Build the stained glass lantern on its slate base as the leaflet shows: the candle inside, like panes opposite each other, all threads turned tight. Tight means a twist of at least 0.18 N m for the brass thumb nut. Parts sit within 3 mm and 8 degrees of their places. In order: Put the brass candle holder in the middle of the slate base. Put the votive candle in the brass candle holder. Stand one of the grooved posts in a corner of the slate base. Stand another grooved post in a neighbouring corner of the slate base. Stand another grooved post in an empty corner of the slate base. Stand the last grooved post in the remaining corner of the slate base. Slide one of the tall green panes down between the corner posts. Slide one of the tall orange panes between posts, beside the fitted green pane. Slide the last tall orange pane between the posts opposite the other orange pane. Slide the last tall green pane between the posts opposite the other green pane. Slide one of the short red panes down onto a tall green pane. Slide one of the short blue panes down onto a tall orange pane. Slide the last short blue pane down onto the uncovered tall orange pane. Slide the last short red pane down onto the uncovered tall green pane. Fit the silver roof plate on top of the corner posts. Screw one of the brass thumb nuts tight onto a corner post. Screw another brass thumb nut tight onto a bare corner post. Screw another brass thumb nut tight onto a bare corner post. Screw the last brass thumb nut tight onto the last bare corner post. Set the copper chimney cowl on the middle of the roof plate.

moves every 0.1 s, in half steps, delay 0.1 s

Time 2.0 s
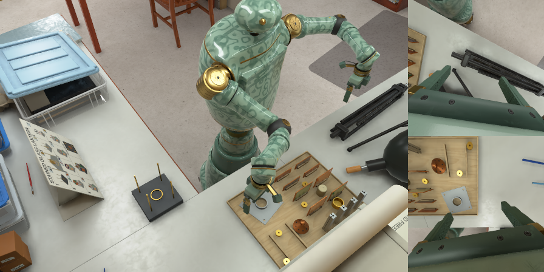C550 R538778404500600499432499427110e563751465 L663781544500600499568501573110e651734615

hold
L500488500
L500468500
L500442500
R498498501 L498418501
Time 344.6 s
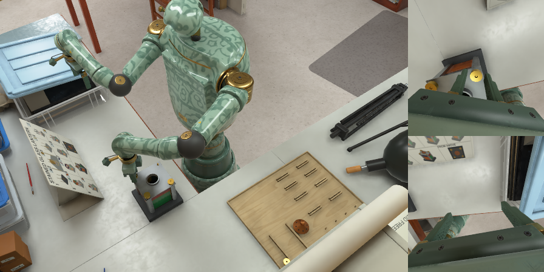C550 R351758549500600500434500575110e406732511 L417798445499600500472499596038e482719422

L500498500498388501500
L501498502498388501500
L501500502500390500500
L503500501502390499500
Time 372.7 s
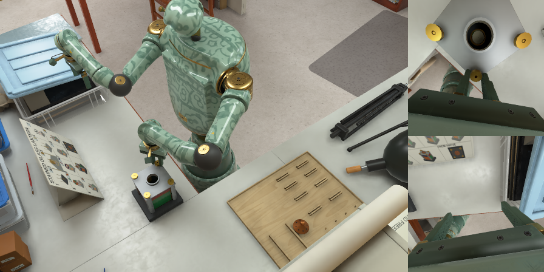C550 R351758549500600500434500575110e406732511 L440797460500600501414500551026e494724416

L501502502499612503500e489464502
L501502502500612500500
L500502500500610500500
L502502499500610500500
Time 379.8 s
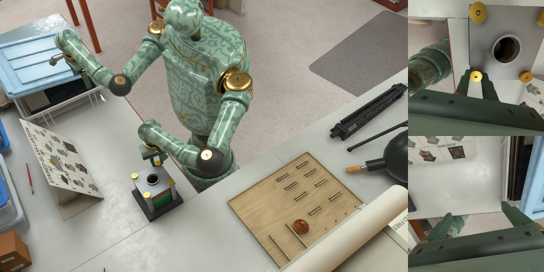C550 R351758549500600500434500575110e406732511 L440798460500600501402500481026e496730416

L500500500499610503500
L500500500499610503500
L500500500499612503500
L500500500499612503500
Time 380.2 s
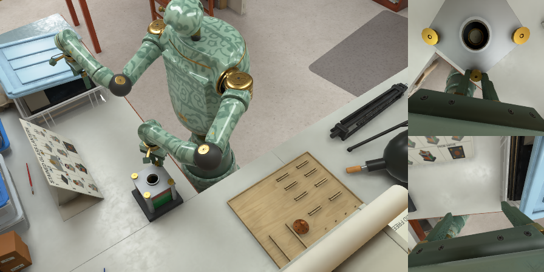C550 R351758549500600500434500575110e406732511 L440798460500600501419499559026e494723416

L500500500499610503500e489464502
L500500500500610500500
L500500500500610500500
L500500500500610500500
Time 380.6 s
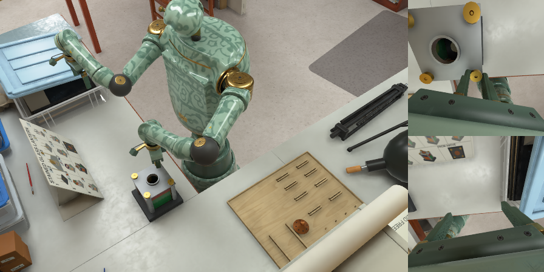C550 R351758549500600500434500575110e406732511 L440798460500600501489499599026e492716417

L500500500501610502500
L500500500501610502500
L500500500498610501500
L500500500498610501500
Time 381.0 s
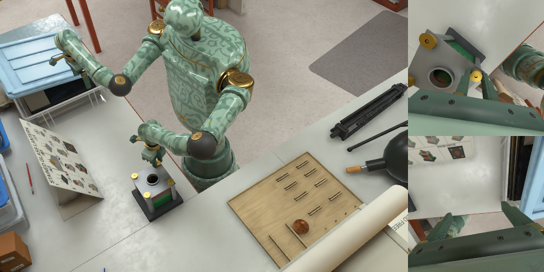C550 R351758549500600500434500575110e406732511 L440798460500600501566499575026e490711418

L500500500500610500500
L500500500501610502500
L500500500501610502500
L500500500498610501500
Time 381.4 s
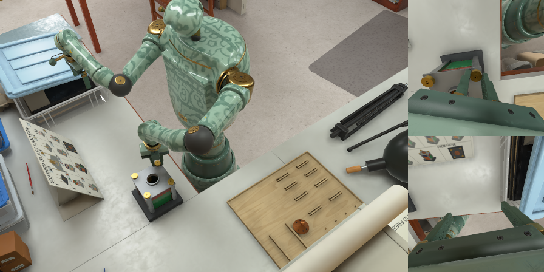C550 R351758549500600500434500575110e406732511 L440798460500600501600500502026e488706420

L500500500498610501500
L500500500501610502500
L502500499501610502500
L502500499501610502500
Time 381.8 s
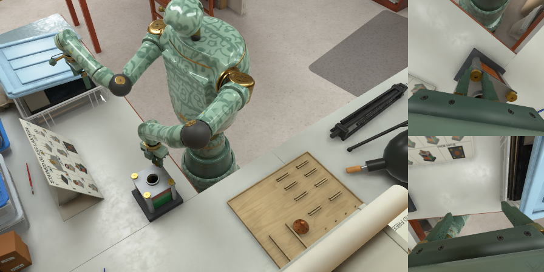C550 R351758549500600500434500575110e406732511 L440798461500600501570501428026e486702422

L502500499500604500500
L502500499498576501500
L502500499498542501500
L502500499500518500500
